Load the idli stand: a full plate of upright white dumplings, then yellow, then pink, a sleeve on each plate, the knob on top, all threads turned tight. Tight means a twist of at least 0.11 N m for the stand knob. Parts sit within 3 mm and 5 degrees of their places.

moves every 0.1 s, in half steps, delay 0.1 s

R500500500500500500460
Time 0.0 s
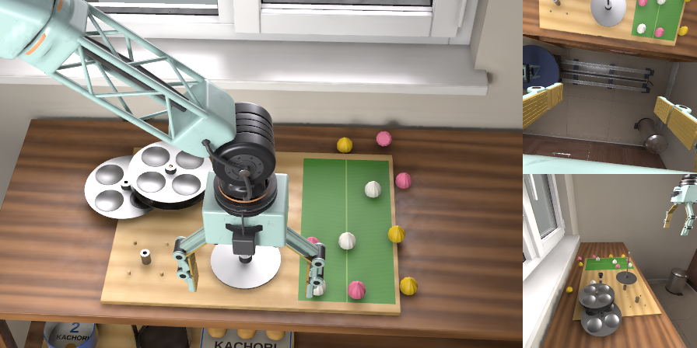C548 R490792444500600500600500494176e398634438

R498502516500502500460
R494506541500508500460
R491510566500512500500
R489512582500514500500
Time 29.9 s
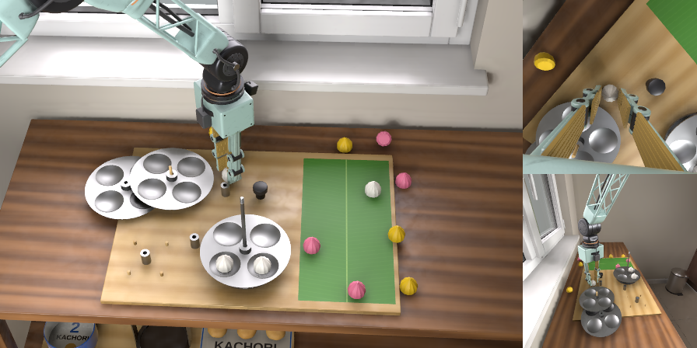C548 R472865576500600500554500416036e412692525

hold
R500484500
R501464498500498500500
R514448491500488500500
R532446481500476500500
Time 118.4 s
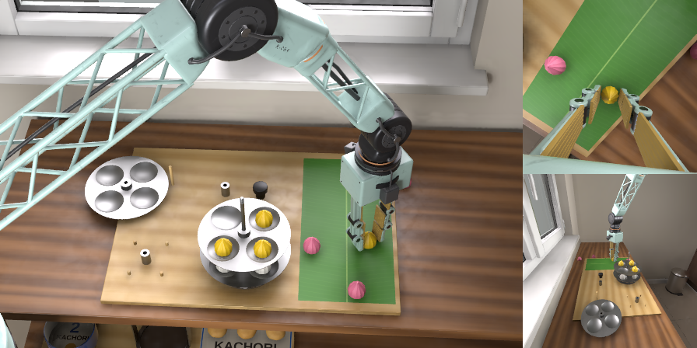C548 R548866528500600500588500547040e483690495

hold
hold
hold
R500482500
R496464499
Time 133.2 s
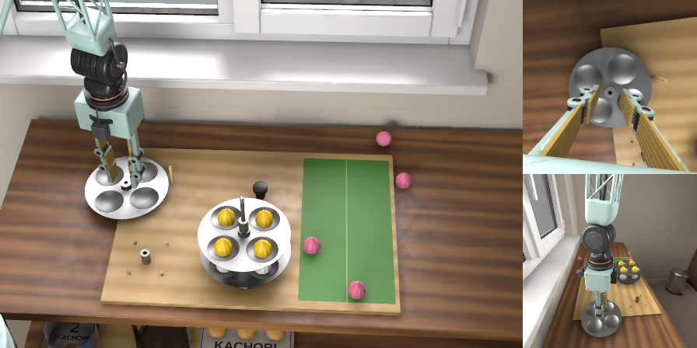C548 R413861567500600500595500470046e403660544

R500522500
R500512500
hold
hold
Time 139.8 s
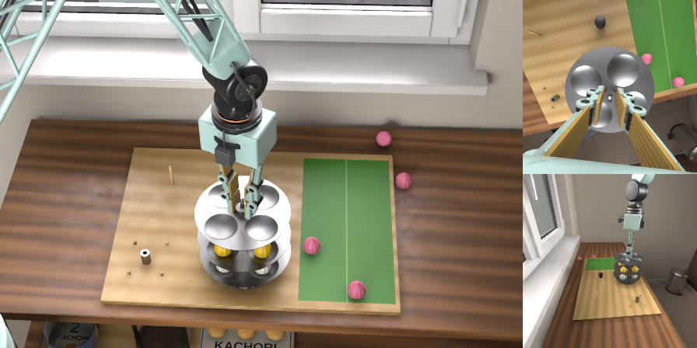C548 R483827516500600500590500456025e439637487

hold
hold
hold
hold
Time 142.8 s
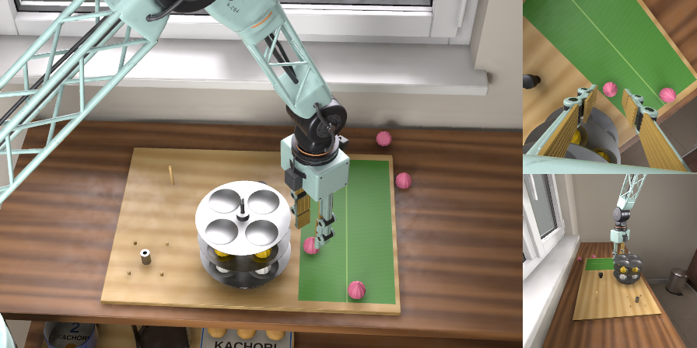C548 R518856525500600500559500419054e468669495

R500544500500500500486
R501552498
R500542500
R500522500
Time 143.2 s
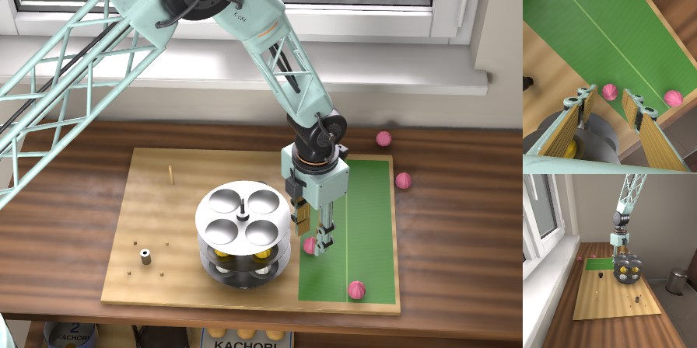C548 R518864524500600500559500419053e471674497

hold
R498500499
hold
hold
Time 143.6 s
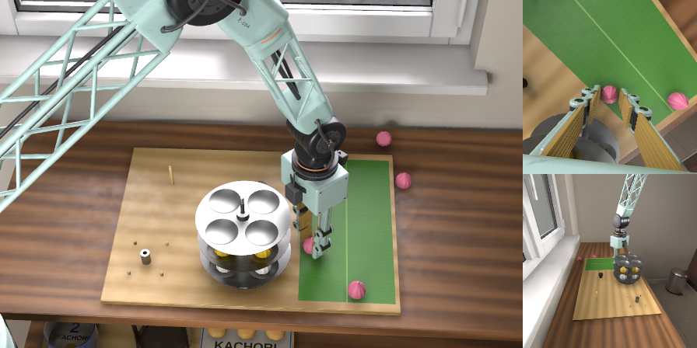C548 R518866524500600500559500419040e472676498

hold
R500500500500500500497
hold
hold
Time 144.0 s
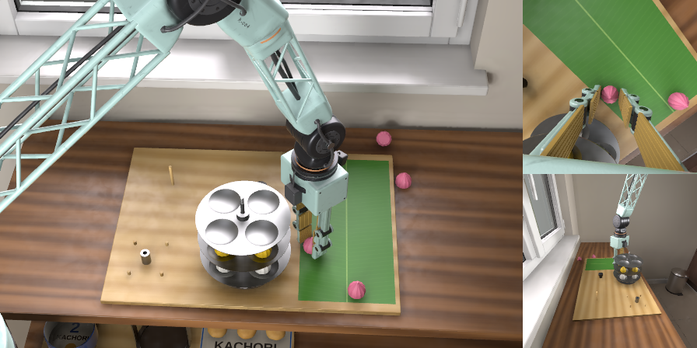C548 R518867524500600500559500419038e472676498

hold
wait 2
R500482500
R501462498
R507440490500502500500
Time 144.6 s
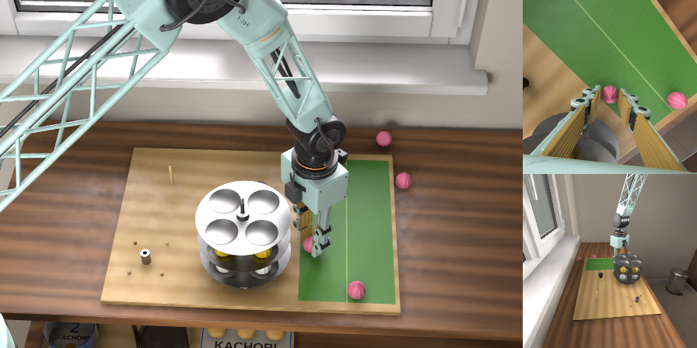C548 R518864524500600500559500419037e472675498

R514428478
R517414468
R516408462
R508410459499502502500
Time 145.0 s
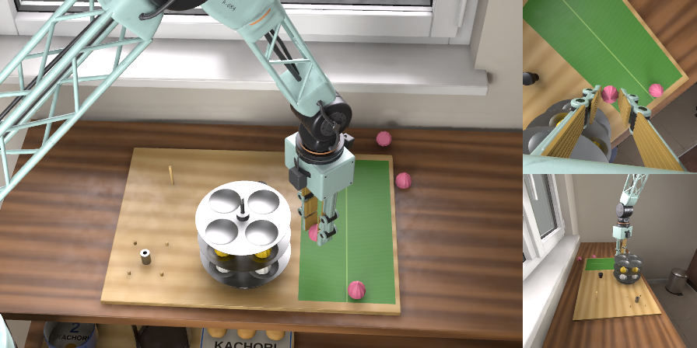C548 R521847519501600500558500418037e467664491

R500412457
R486418455
R471426456499500502500
R450440460
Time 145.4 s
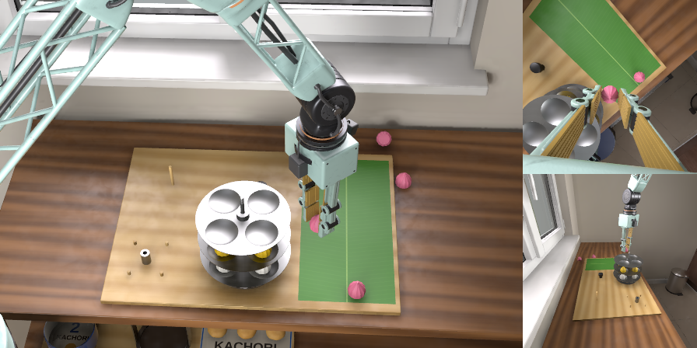C548 R520829510501600501557500418037e458650480

R432454464
R416470469
R405480474498498503500
R399492485
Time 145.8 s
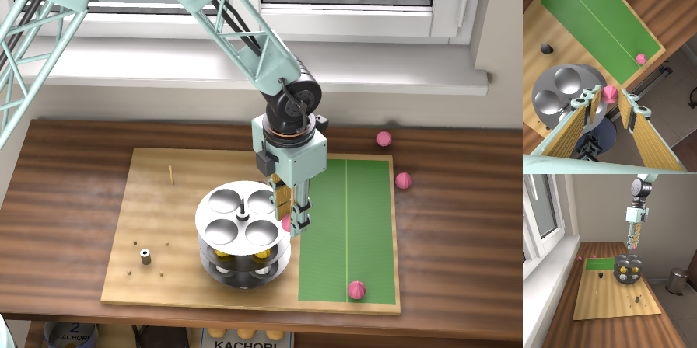C548 R504820503501600501557500418037e446638474

R398502493
R399514505
R411520516
R425528527
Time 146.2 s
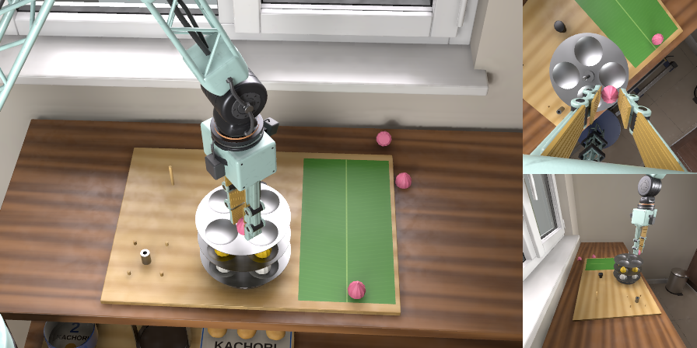C548 R482821502502600501558500418037e436631475

R442528531
R469518522
hold
hold
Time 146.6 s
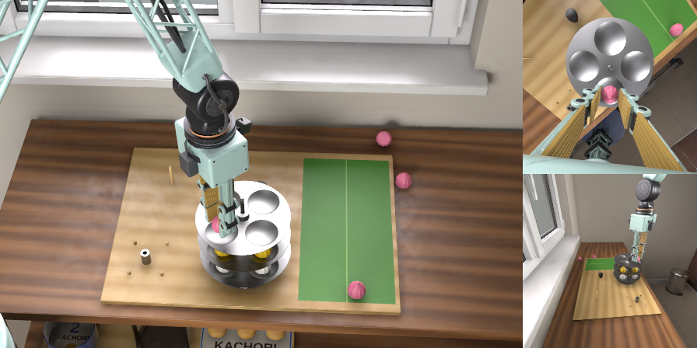C548 R472825507501600499558499419037e433632482

hold
hold
hold
R500514500
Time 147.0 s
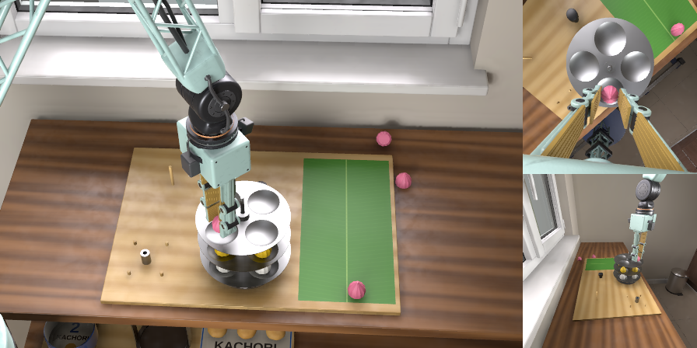C548 R473825507500600500558500419037e434632481

R499526502
R500526500
R498514499500500500517
hold
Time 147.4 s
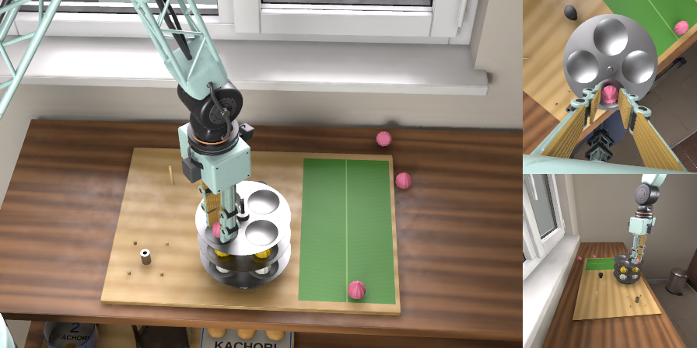C548 R472830507500600500558500419037e437635483

hold
R500500500
hold
hold
hold
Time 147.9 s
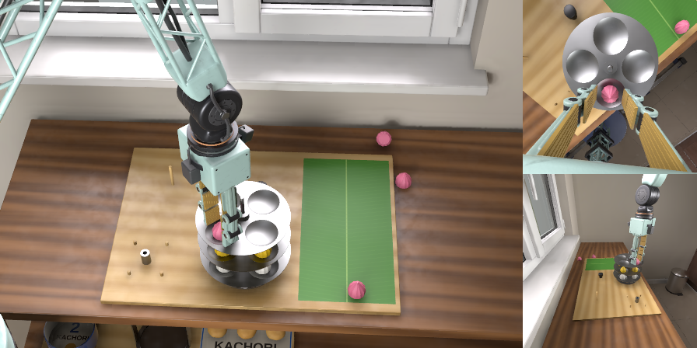C548 R472830507500600500558500419054e437635484

R502480501
R502460501
R502448497500502500500
R510450493500506500500
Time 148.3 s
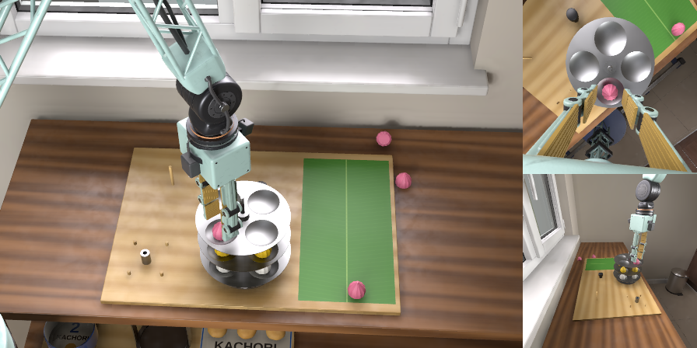C548 R472824507500600500558500418054e434632482

R531460478500512500500
R552472464500514500500
R574492458500516500500
R587506460499518502500
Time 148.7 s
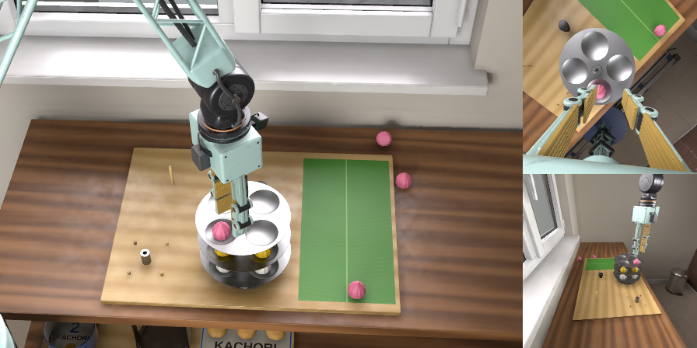C548 R481817501500600501551501414054e431628474

R598520466497520500500
R603530472498520499500
R603540479498520496500
R601546485498522496500
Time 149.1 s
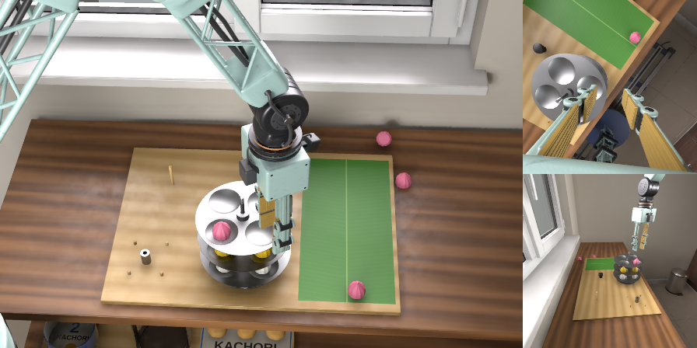C548 R501821495498600501538501407054e444635469

R596558495498522496500
R591568498499520494500
R585576503499520494500
R578578509499518494500
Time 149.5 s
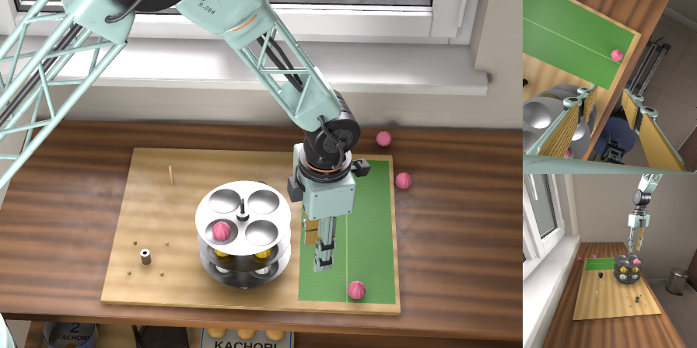C548 R522834493498600500522501403054e461648470

R572580511499516494500
R564578511500516493500
R553568509502514494500
R541556508502510494500
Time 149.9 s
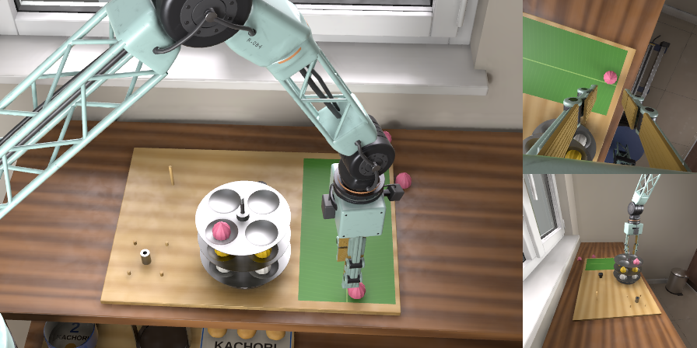C548 R536850495498600500510500400054e476665473

R524532505
R506512505
R500500503501500496500
hold
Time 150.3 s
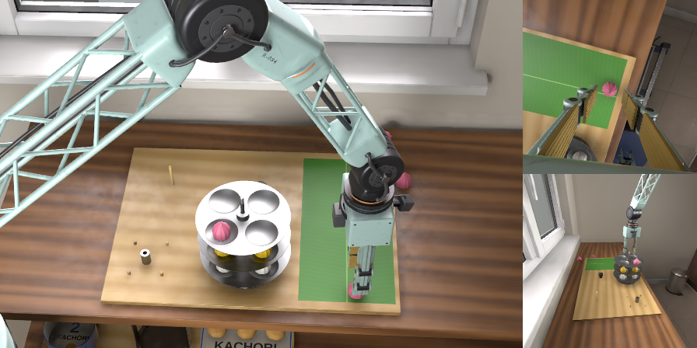C548 R541856496499600500507500400054e481672474

R500504500
R499524502
R499546502500500500485
R500552500
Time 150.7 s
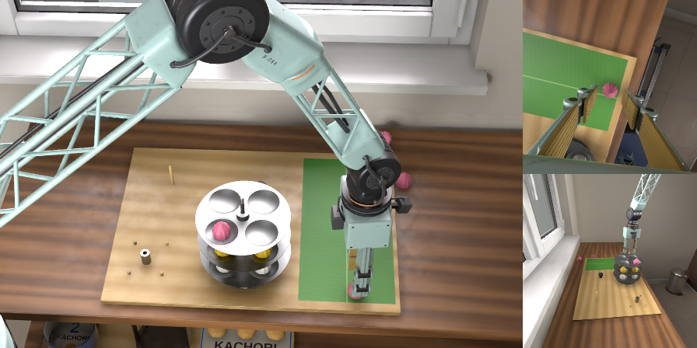C548 R541859496500600500507500400054e481673475

R500542500
R502522501
hold
hold
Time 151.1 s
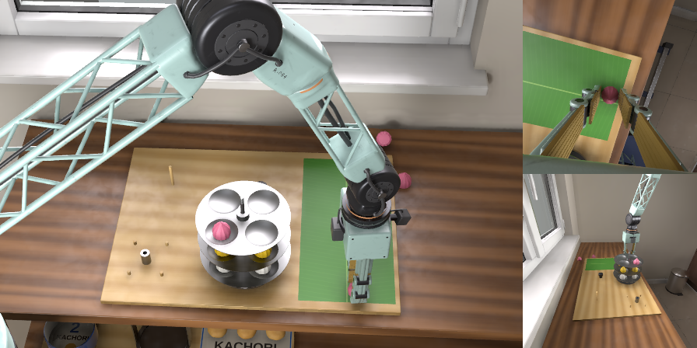C548 R541867496500600500507500400039e485680476

hold
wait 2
R500500500500500500497
R500500500500500500497
R500500500500500500497
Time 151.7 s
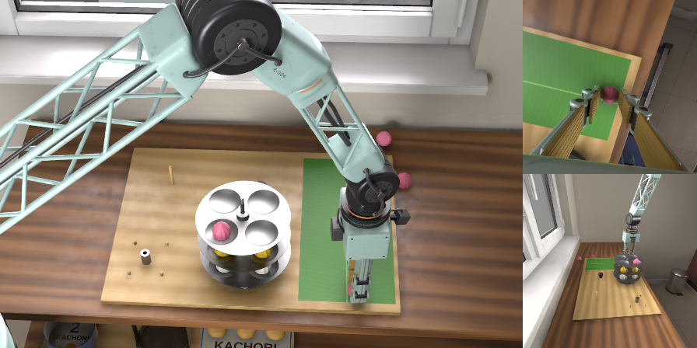C548 R541866496500600500507500400039e485680476

hold
hold
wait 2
R500482500
R497462500
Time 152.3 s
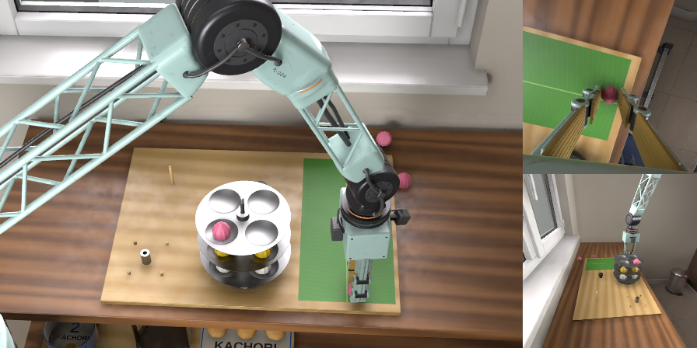C548 R541866496500600500507500400037e485680476

R484442501500502500500
R470430503500504500500
R458420506499506502500
R450414507499506502500
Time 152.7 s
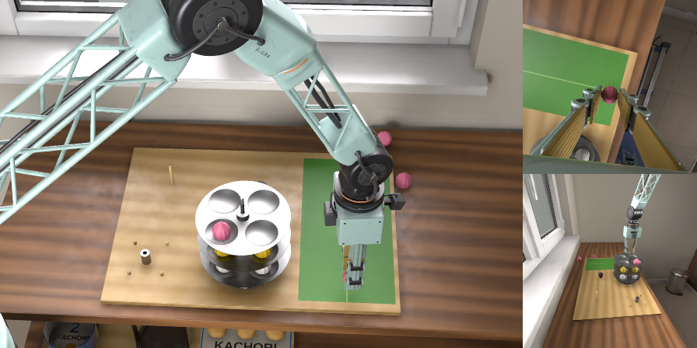C548 R536853497501600501505500400037e479670475

R440412510499508502500
R432412511500508503500
R428420513499508504500
R426430515499510504500
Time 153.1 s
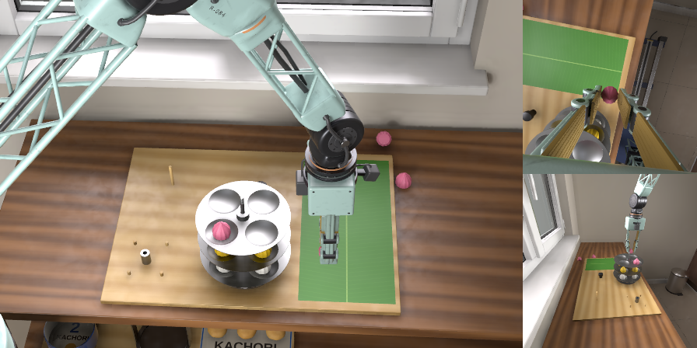C548 R523834499502600501499501400037e464653474

R422444517499510504500
R420460517499508504500
R418480519499508504500
R422498521499508504500
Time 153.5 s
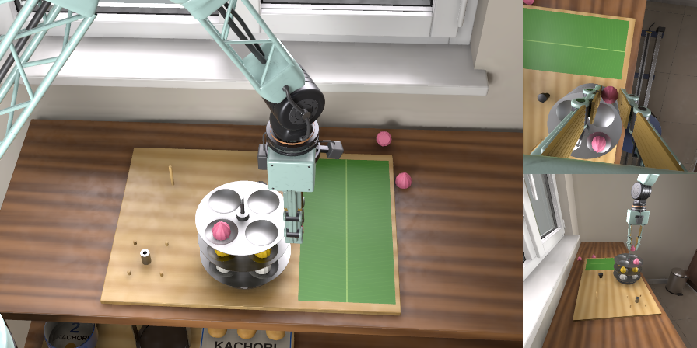C548 R506823502502600500492501400037e449640474

R431510519499506504500
R444514515499504504500
R468510509
hold
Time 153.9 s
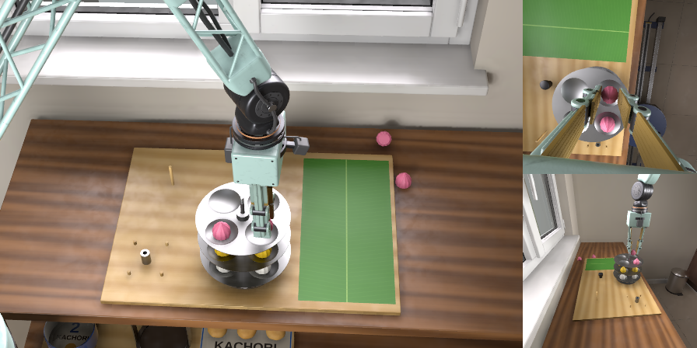C548 R492825506501600500488500401037e443637478

hold
hold
hold
R500514500
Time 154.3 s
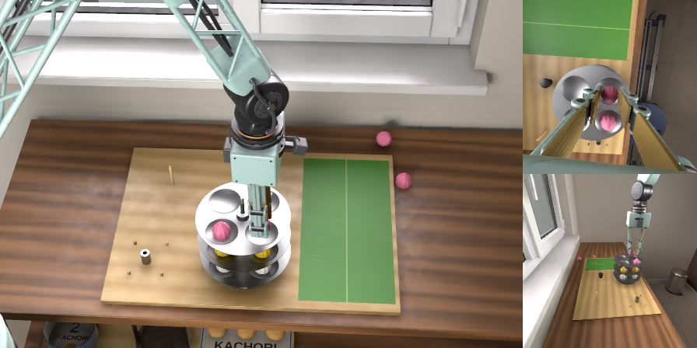C548 R492825506500600500488500401037e443637479

R500526500
R500526500
R500514500500500500518
hold
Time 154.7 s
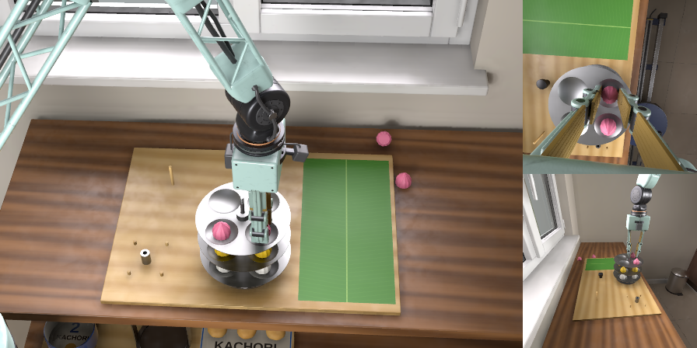C548 R492830506500600500488500401037e446640480

hold
hold
R500500500
hold
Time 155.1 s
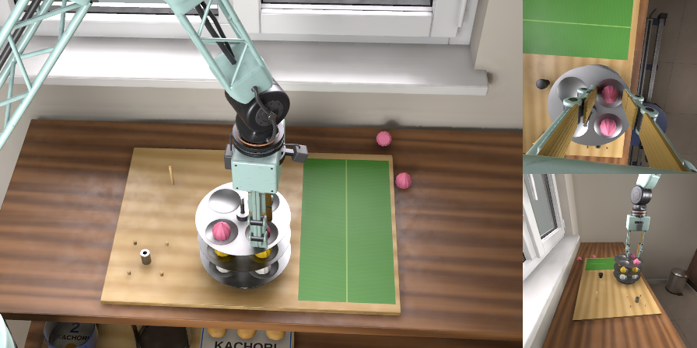C548 R492830506500600500488500401055e446640480

hold
hold
R500482500
R503462500
R518452499
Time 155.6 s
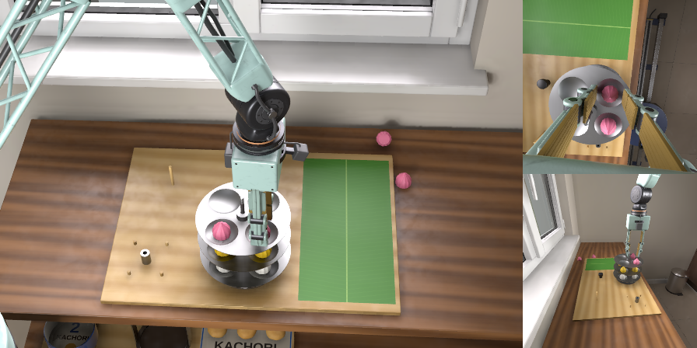C548 R492828506500600500488500401055e445639480

R539460502500498500500
R557476517
R567490537500498500500
R577504555
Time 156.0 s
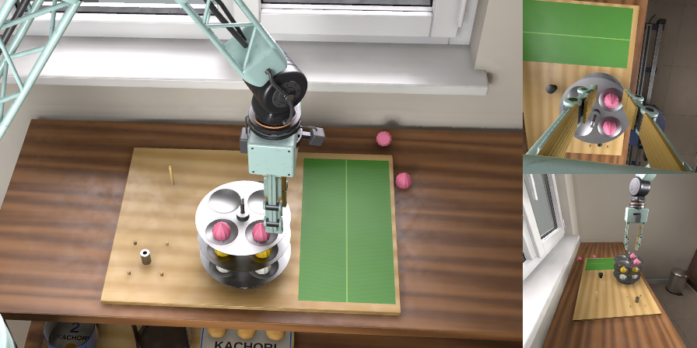C548 R501820508500600500489500401055e443636477

R581516565
R583524572501498498500
R581528573
R578532573502498497500
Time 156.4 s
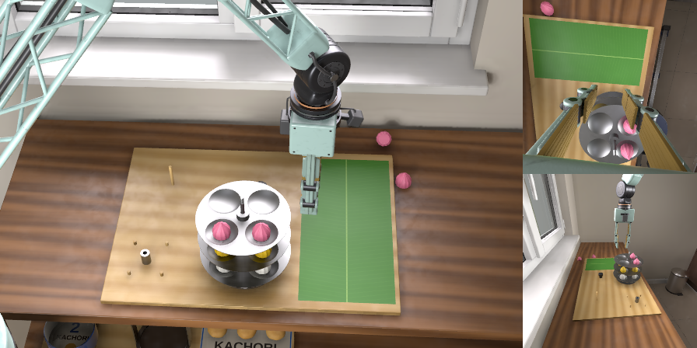C548 R519823523498600499490499401055e452647484

R577534575
R578538576504498495500
R577540575
R573542572504498495500
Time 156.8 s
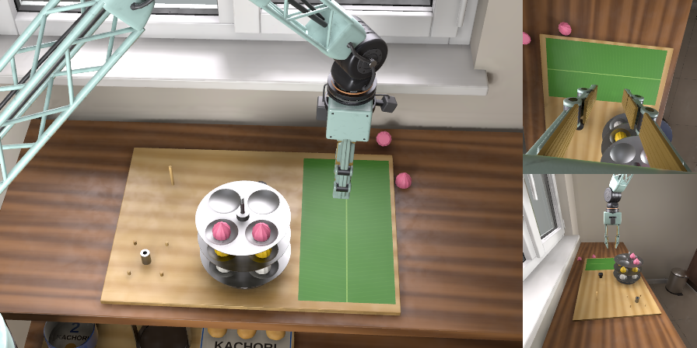C548 R535830538498600499491498400055e463662494

R575544573
R575546571504498495500
R575548571
R572554571504498495500
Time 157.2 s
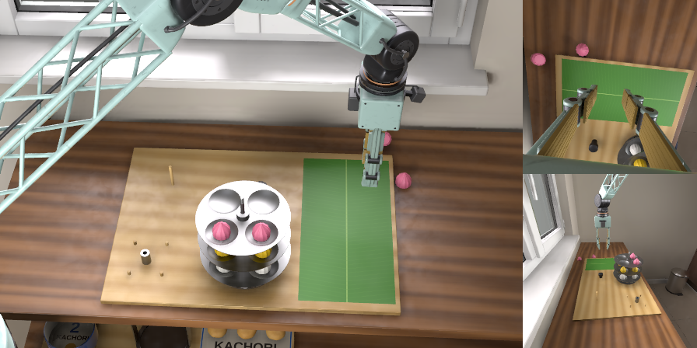C548 R551839553497600498493498400055e472681503

R571556568
R566558562505498494500
R559558554505498494500
R548554546
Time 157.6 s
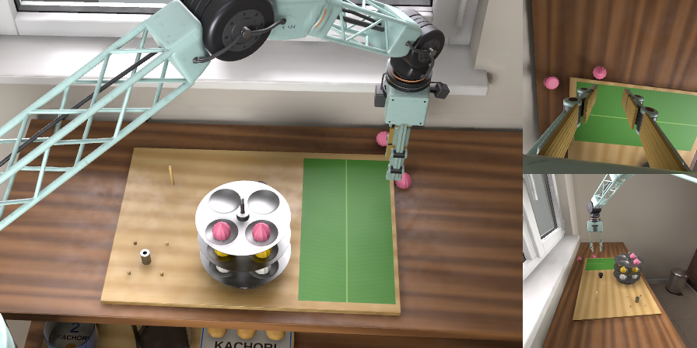C548 R565851567498600499494498400055e481705512

R538550536
R523530520
hold
hold
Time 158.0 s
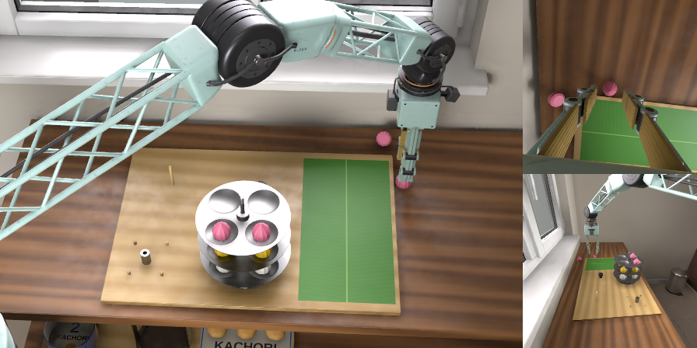C548 R572859573499600499494499400055e485722516

hold
hold
hold
R500524500
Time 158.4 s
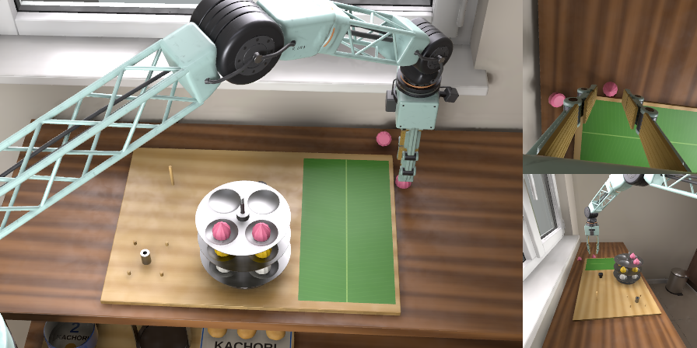C548 R572859573500600500494500400055e485720515

R500548500500500500485
R502556501
R502542501
R500522500
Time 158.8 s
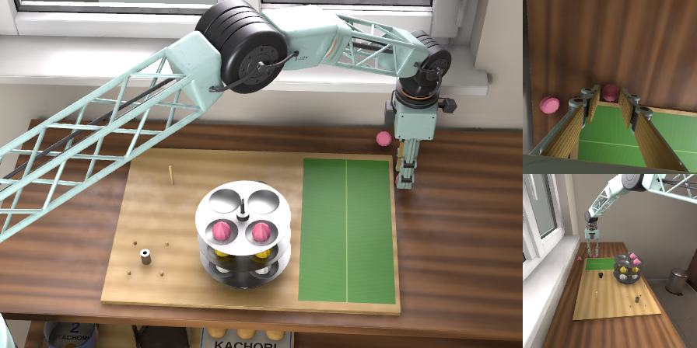C548 R572867573500600500494500400040e486726516

hold
hold
hold
hold
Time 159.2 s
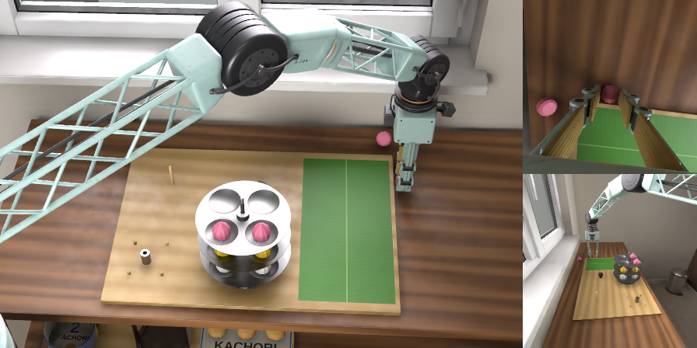C548 R572869573500600500494500400040e486727516

hold
R500500500500500500497
hold
hold
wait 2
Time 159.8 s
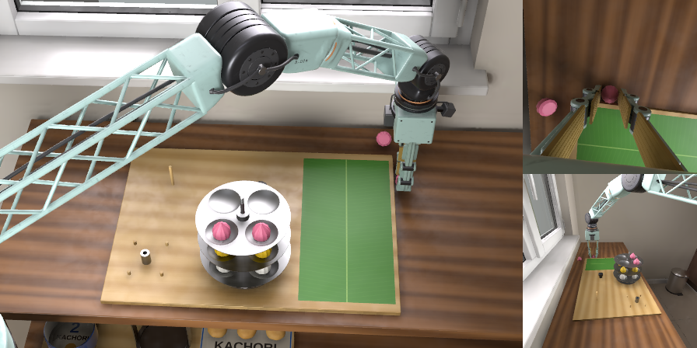C548 R572869573500600500494500400037e486727516

hold
R500482500
R498464499
R480446493500502500500
R461442486500506500500
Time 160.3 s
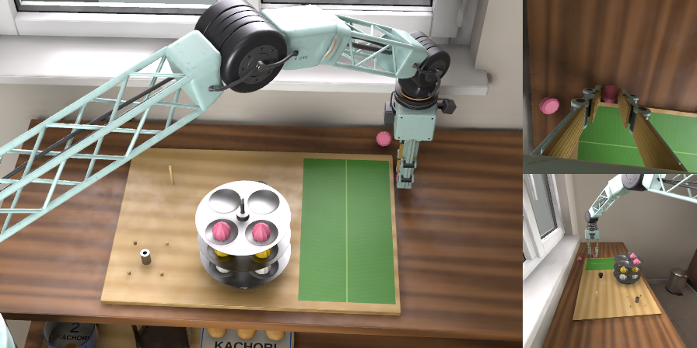C548 R572866573500600500494500400037e485724516

R441434479500510500500
R430432473499510502500
R422434471498512503500
R416436469498514503500
